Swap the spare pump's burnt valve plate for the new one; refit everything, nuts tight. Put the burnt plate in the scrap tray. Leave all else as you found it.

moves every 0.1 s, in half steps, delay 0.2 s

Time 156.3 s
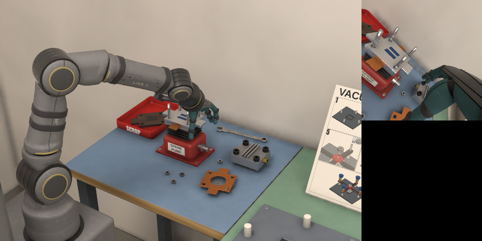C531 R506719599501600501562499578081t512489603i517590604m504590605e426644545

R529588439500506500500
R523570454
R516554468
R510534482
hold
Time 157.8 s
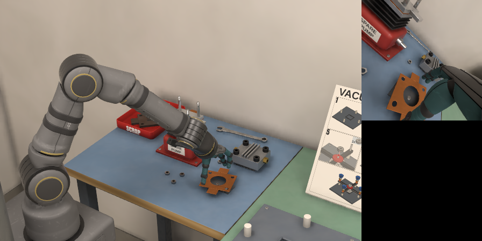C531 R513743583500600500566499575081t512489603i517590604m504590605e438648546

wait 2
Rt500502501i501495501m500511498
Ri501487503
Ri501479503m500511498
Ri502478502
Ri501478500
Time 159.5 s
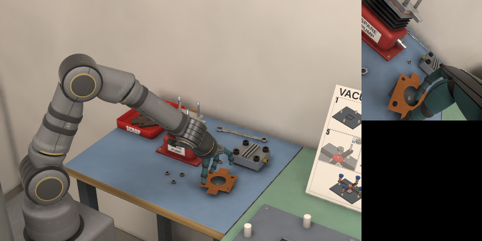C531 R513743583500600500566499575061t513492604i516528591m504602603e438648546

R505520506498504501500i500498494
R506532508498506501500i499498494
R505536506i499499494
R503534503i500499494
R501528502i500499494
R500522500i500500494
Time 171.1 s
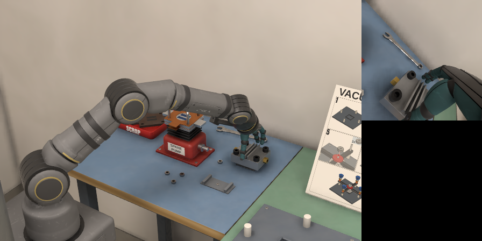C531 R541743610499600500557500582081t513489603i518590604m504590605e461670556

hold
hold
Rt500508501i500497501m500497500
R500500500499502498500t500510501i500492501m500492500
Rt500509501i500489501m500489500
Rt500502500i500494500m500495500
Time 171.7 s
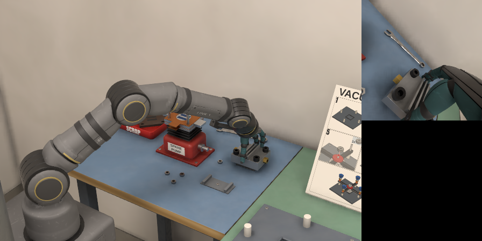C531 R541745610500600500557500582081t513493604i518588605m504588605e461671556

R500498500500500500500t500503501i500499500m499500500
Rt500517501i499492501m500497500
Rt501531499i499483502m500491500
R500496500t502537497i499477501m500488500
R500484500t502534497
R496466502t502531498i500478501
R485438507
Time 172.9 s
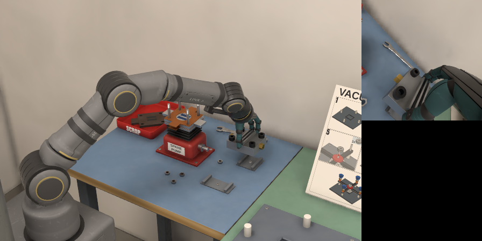C531 R536732611500600500558500581070t513499605i517581605m503582605e456665556

R439370521t501533497i500479500m501489499
R434376523t501532498m501489500
R418398528t501531498
R399426534t502530498i499480501m500489500
R382456540
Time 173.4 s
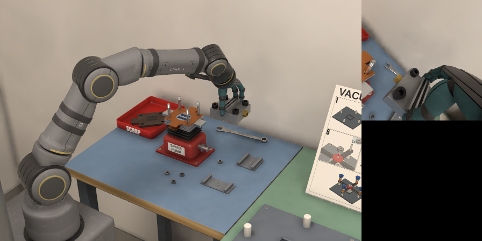C531 R524707616500600500558500581070t512499604i518581605m504582605e444654555

R375476543
R380492541500498500500
R394500537
R420508527
R446514518
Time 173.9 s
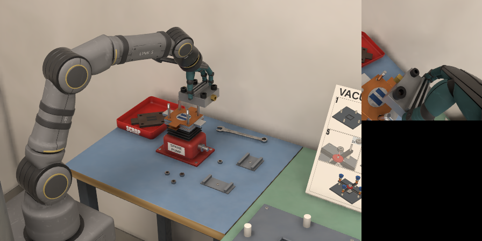C531 R502700624501600500558500582070t513499604i518581605m504582605e430646552

R473512508
R488506503
hold
hold
hold
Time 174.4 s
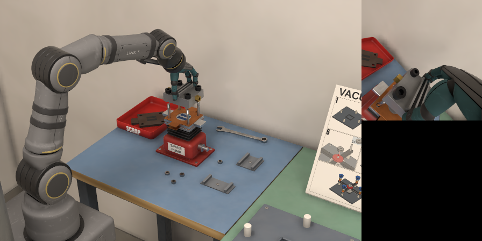C531 R493702627500600500557500582070t513499604i518581605m504582605e425644550

hold
R502498499501500502500
R499498498
R499502498
R499506498
R500510500
R502512499
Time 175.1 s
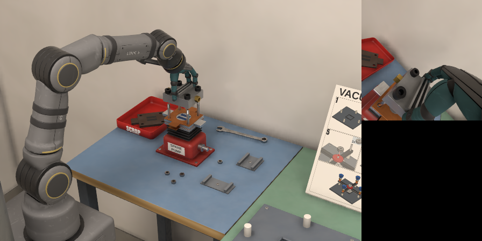C531 R493703627500600500557500582070t513499604i518581605m504582605e425644550

R502512499
R502512499
R500512500500502500500
R500512500
R500512500
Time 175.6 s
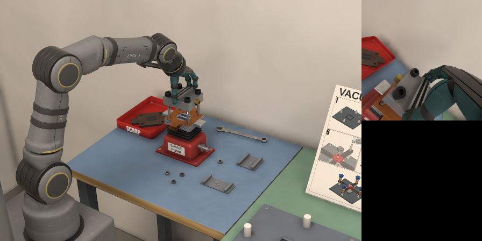C531 R493705627500600500557500582070t513499604i518581605m504582605e425645550

R502512499
R500514500
R499514498
R499514498
R502512499
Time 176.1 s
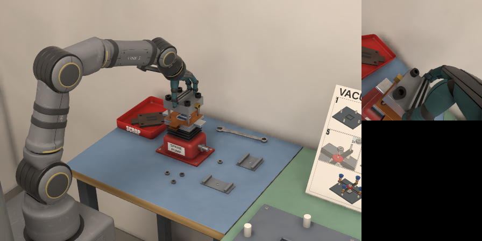C531 R493709627500600500558500581070t513499604i518581605m504582605e425645551

R502512499
R500512500
R500512500
R500512500
R500512500
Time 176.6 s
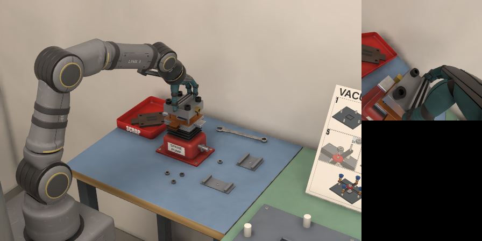C531 R493712627500600500558500581070t513499604i518581605m504582605e426645551

R500512500
R500512500
R502512499
R502514499
R502512499
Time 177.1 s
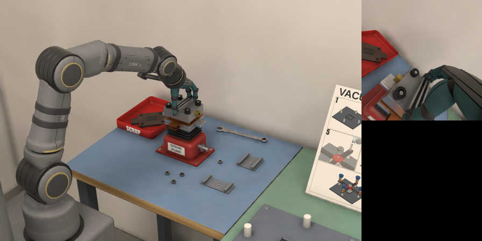C531 R493715627500600500558500581070t513499604i518581605m504582605e426645552

R499508498
hold
hold
R500500500
hold
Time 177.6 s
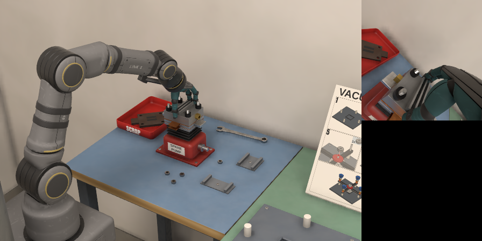C531 R493717627500600500558500581070t513499604i518582605m504582605e427645552

Rt502528499i499480501
R500502500t501514500i500490501m500495500
Rt500501500i501500500m500500501
Rt500499500i500501500m500501500
Rt500499500i500501500m500502500
Rt500498501i500501501m500502500
Rt500498500i500502500m500502500
Rt500493499i500505499m500505500
Ri500504499
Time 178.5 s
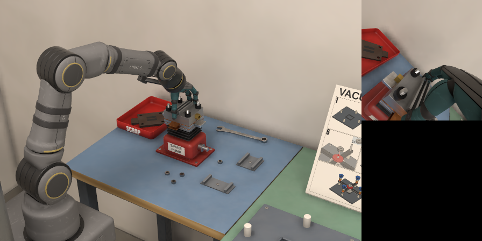C531 R493717627500600500558500581078t512495605i518586605m504585606e427645552

R502500499
hold
Ri499502499
Ri500501500
hold
Ri501500500
R502488499i500499500
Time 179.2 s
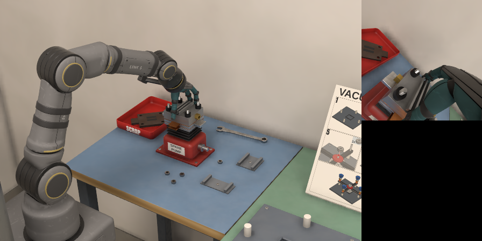C531 R493717627500600500558500581081t512489603i518589604m504590606e427645552

R503470501
R503454501500498500500
R503450501i500501500
R504456500
hold
hold
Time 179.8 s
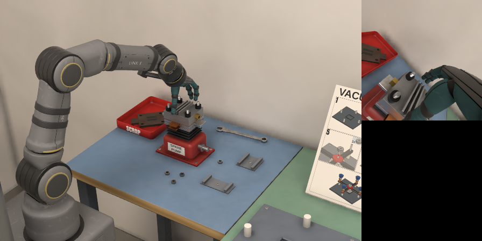C531 R493712627500600500558500582081t512489603i518589604m504590605e426645551

hold
hold
hold
R500500500i499500500m500494500
Ri497500500m500474496
Ri496500500m500455479
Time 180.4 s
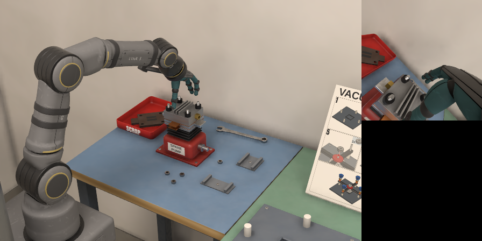C531 R494709627500600500557500582081t512489603i518589604m504590605e426645551

Ri496500500m501456465
Rm502473463
hold
hold
Rm500499496
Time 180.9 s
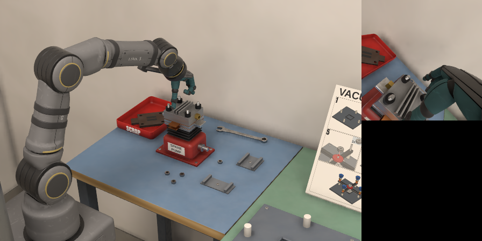C531 R493709627500600500557500582061t512489603i513588604m505538569e426645551

R504500498t500503501i499497501
R519500489500496500500t500508501i499492499
R538500478500492500500t501511498i500488494
R566502461500484500500t500512493i500488489
R584510449500480500500t500512487i500489487
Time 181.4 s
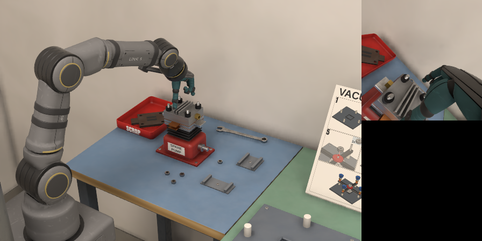C531 R494709626500600500557500582052t512494604i512582605m505536563e426645551

R589538445500474500500t500510488i501490492
R581568450500472500500t500511492i501490496
R565598460502472499500t501510496i502490499
R552616470502472499500t501510499i500495500
R543626474502474499500t501503500i501495500
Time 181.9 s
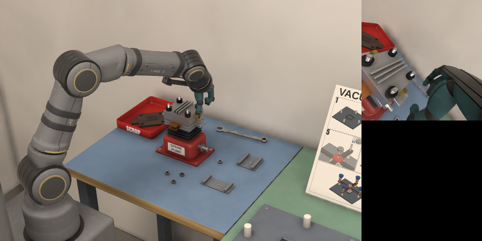C531 R509715617499600500544501590025t513512591i513564591m505536563e435648552

R538626476500474500500i500497500
R532616479500476500500t500499500e567552507
R528602483500480500500t500502500
R519582489t500504500
R510562493t500502499i500498499
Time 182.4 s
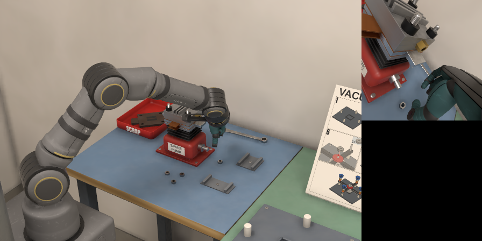C531 R517738612499600500527500596017t514518591i514557591m505536563e450657552

R505538496500496500500t500506498i501493498m500500498
Rt500501500i500499500m500501500
R502506499t501505499i501496499m500500499
Rt500499501i499503501m500500501
hold
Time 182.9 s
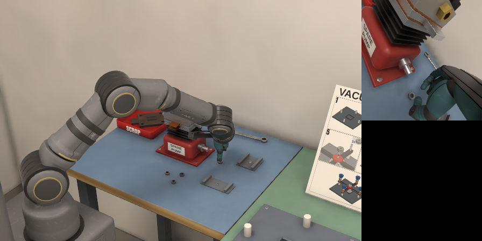C531 R519748611499600500522500597010t514523590i515554591m505536562e456663553

Ri499503501
R500502500499498498500
R499506503499494498500
R499510503502492499500
R499514503
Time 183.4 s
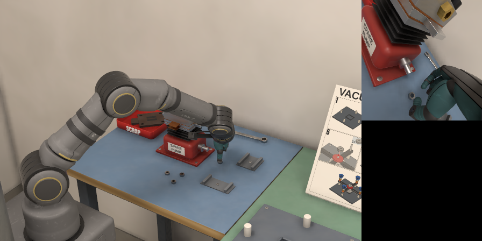C531 R519749611500600500522500598012t514522590i514556591m505536562e457663553

R500514500500496500500
R498516501
R500516500
R500516500
R500514500
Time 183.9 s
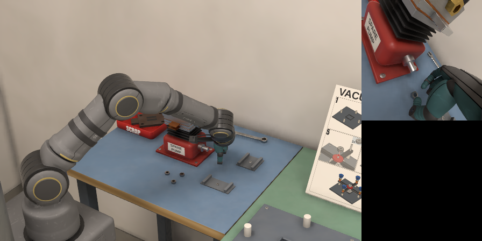C531 R519751611500600500518500598012t514522590i514556591m505536562e458665553

R500512500
R500512500
R500512500
R500510500
R500508500
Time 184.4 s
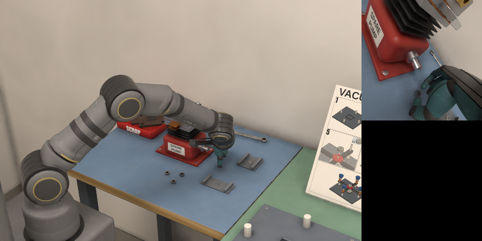C531 R519754611500600500518500598012t514522590i514556591m505536562e459666553

R500506500
hold
R500500500
Ri500501501
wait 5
Rt500505500i500496500
Ri500495500
Rt501504500
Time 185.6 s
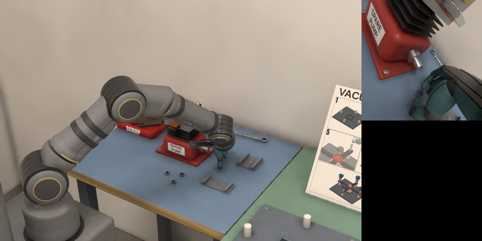C531 R519755611500600500518500598012t514522590i515556591m505536562e459666553

Rt501502500i501495500
Ri500496500
Rt500502500i500496501
Rt500498500i500499500
Rt500501499i500498499m500500499
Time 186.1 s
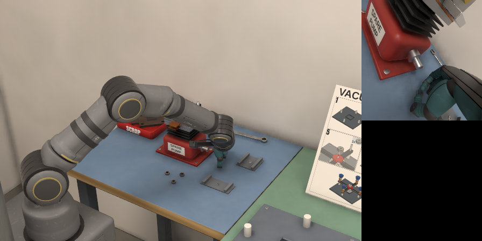C531 R519755611500600500518500598004t515527591i515550591m505536562e459666553

Rt500502498m500500497
R500502500t500504498i500496499
R500502500m500500497
Rm500500497
R500504500t501504499i501496499
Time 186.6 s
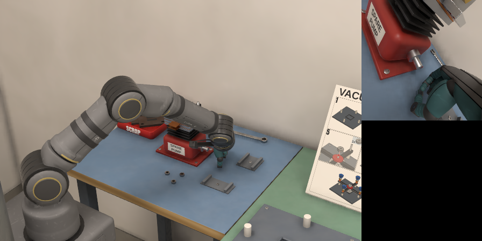C531 R519755611500600500518500598003t515527590i515549591m505536559e459667553

Rm500500497
hold
hold
R500494500t500504499m500501499
R500482500
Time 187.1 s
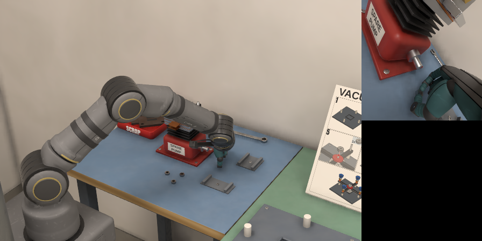C531 R519755611500600500519500598003t515527590i516548591m505536556e459667553

R495458504500504500500
R489432509500508500500
R480404518500514500500
R474384525500518500500
R471370528500522500500
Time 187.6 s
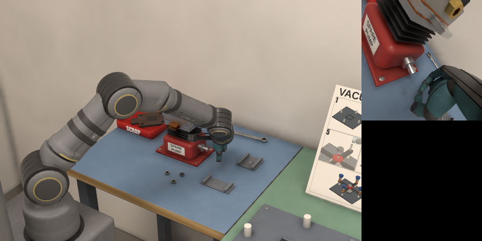C531 R518749612500600500521500598003t515527590i516549592m505537555e457664553

R469364529500524500500
R469362529500524500500
R466364531500524500500
R459372536500524500500
R450386545500526500500
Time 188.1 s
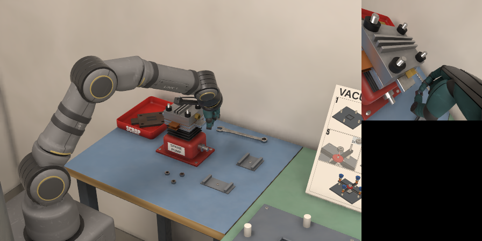C531 R513724617500600500535500594003t515527590i516549592m505537555e444653554

R431422562500526500500
R418462576501526502500
R414496581501524502500
R422514575500520500500
R442526552500514500500
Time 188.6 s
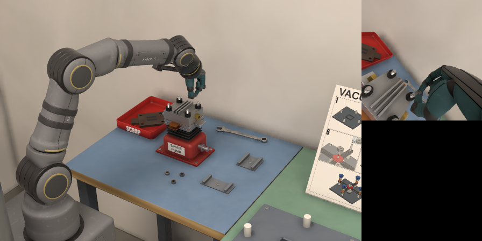C531 R501707628500600500551500586003t515527590i516549592m505537555e432648554

R463532534
R482526515
hold
hold
R500502500
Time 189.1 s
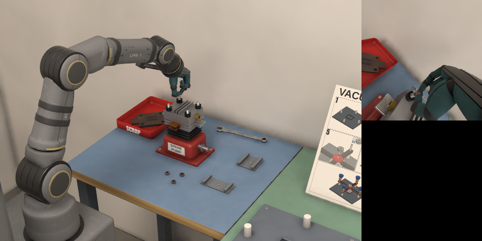C531 R491711637500600500557500582003t515527590i516549592m505537555e428647557

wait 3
R502504499500502500500
R503506501
R503508501
R502508499
R502510499
